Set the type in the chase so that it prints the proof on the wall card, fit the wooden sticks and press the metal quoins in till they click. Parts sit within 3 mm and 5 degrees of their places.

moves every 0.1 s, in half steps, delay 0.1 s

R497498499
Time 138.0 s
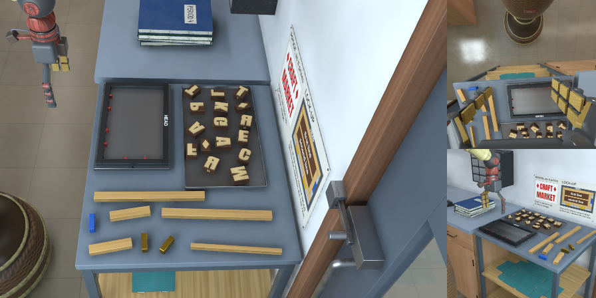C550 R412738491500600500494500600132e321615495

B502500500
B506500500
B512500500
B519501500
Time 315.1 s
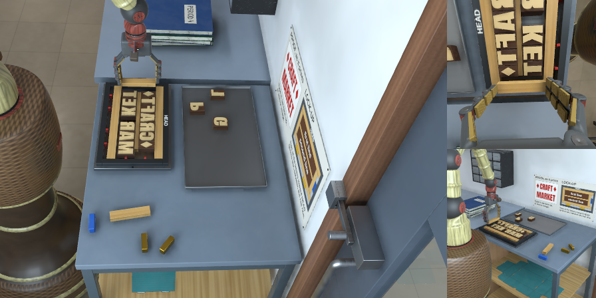C550 R457784555500600500400500491111e401630525

hold
hold
R498496494
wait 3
R499514496509502501500
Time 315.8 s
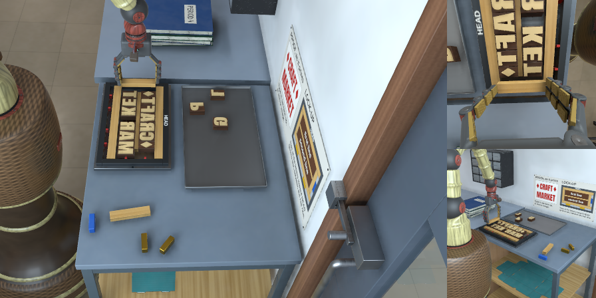C550 R457784554500600500400500492111e401630525

R498526494515502501500
R498526490
R498516490502500499500
R498512494491500499500
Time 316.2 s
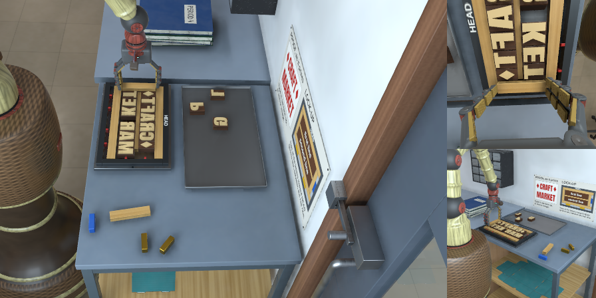C550 R457789553500600506400500492111e404633524

R498512501487500498500
R499506503
R497500499496500499500
hold
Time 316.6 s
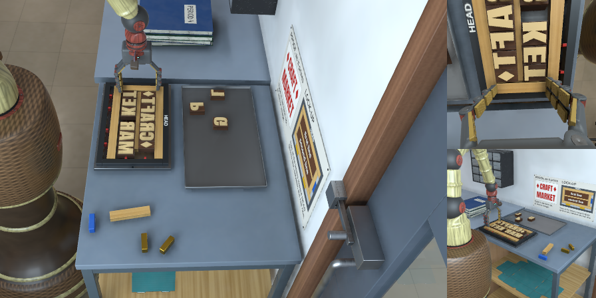C550 R457792553500600500400500492111e405634527

hold
R499498498502500499510
R500498500500500500506
R497498499500500500500
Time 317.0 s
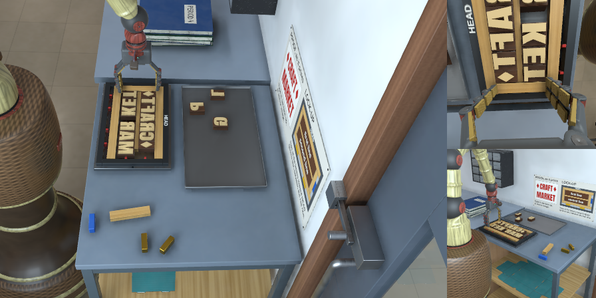C550 R457792553500600500400500492112e405634527

R497496499
R497492497
R499474498
R500454494
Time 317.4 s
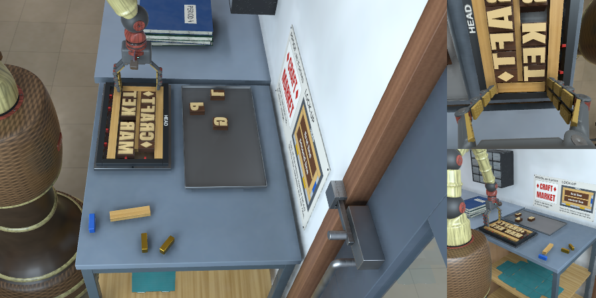C550 R457791553500600500400500492117e405634527

R500440470
R499440439500498500500
R503462403500496500500
R507484378500494500500
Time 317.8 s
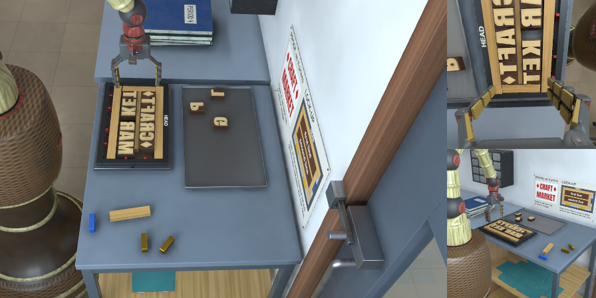C550 R458780545501600500400501491117e398628521

R507498366498494501500
R509498365498494501500
R505498366
R505498366497496499500
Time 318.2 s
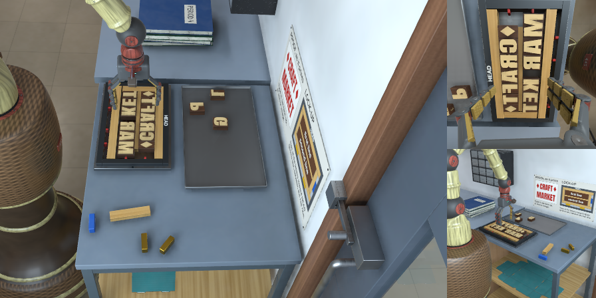C550 R460779518500600501401500487117e397626509

R507498366496494499500
R506498364496494499500
R506498364496496501500
R507498366498496501500
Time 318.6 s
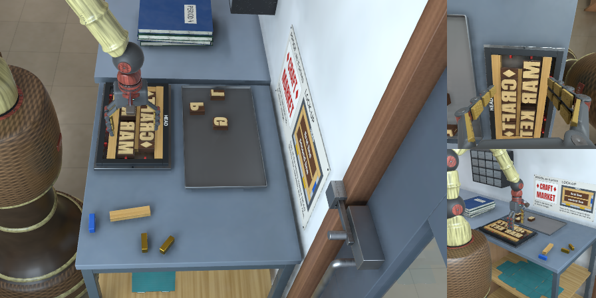C550 R461779491500600501401500483117e398626498

R507498366497494499500
R507498366496494499500
R507500366496496499500
R507504368496496501500
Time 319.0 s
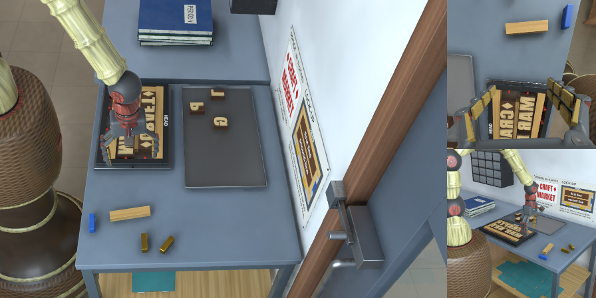C550 R463779464500600501402500479117e400628487

R506516381496496501500
R504530399
R503538425497498499500
R502538446
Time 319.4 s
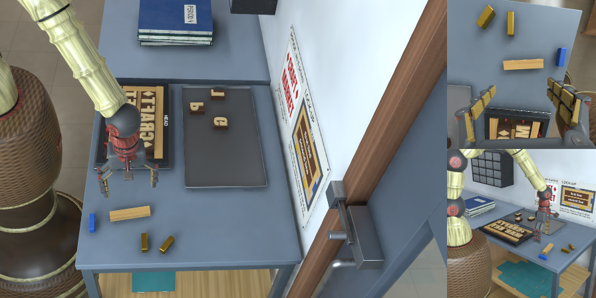C550 R465785439500600502403500477117e406634472

R501528468
R500516483
R497508492
R498502494
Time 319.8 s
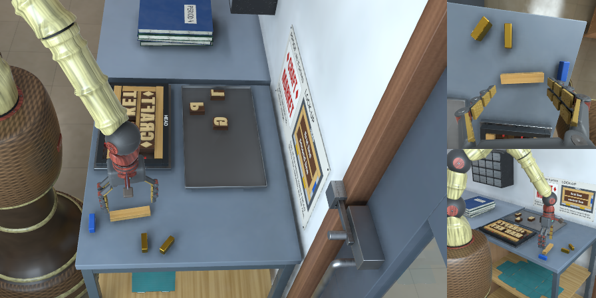C550 R465790434500600501403500476117e408638469

hold
R498498501
hold
hold
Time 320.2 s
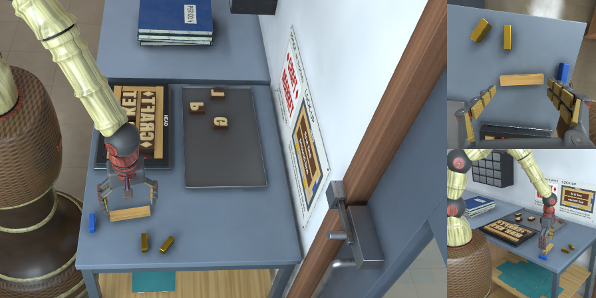C550 R465790434500600501403500476117e409638468

hold
R498496501
R499496503
hold
R498496505
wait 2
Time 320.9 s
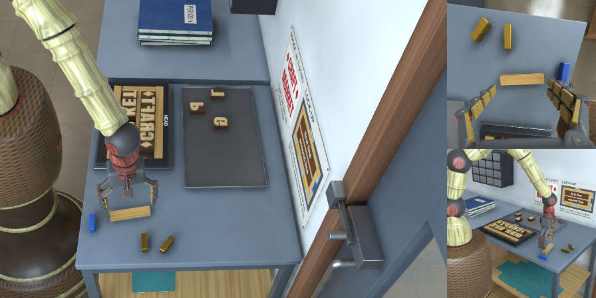C550 R465790434500600500403500476117e409638468

R498496501
R498496501500500500504
hold
R499502496
R502512487
R501522485
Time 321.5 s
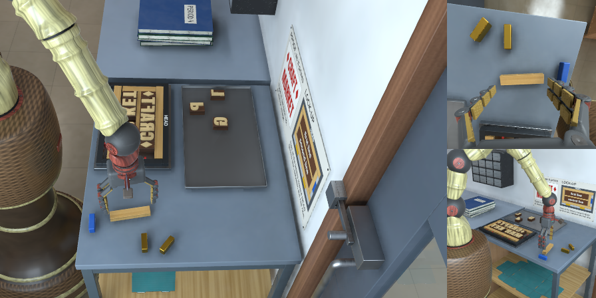C550 R465790434500600500403500476118e409638468

R499526492
R497520499
hold
hold
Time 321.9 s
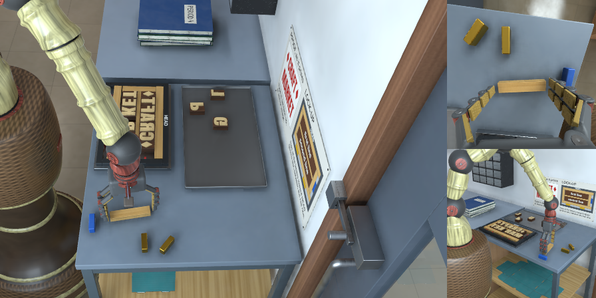C550 R466796431500600501403500476121e412642465

hold
hold
R498498501500500500481
hold
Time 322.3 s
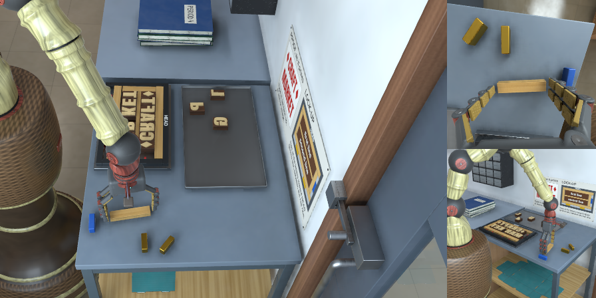C550 R466796432500600501403500476121e412642465

hold
R499496503
hold
hold
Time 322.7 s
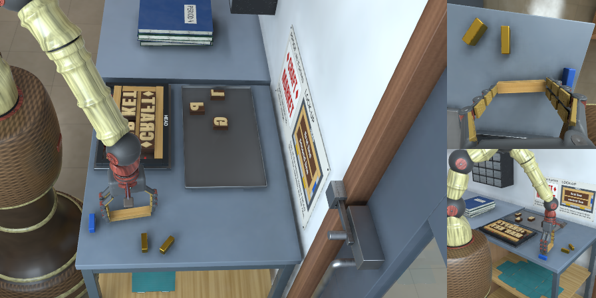C550 R466796432500600501403500476112e412642465

hold
hold
R498494501
R498478501
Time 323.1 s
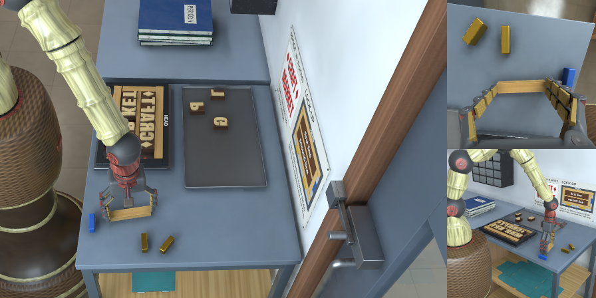C550 R466796432500600501403500476111e412642465

R497456503
R497436514
R495430534500504500500
R495450570500510500500
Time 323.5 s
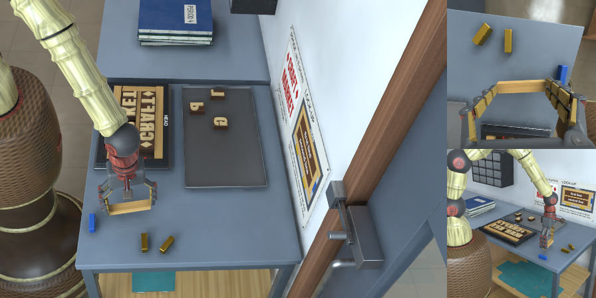C550 R465787433500600500403500477111e408637468

R494474602500514500500
R492494620501516502500
R492498618501516502500
R492502607502512499500
